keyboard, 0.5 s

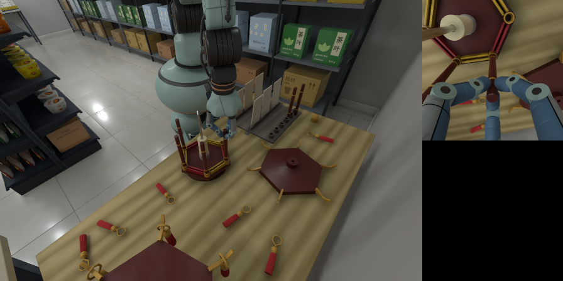R 13 394 439, 0 100 0, 100 0 -3, 6, tips 0 -11 146, 9 6 146, -10 6 145. Base. Camera 562, -5 69 72, 100 8 0

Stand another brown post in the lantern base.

> a1 r4 z2 thumb 0 -23 13 index 29 17 21 middle -27 16 19
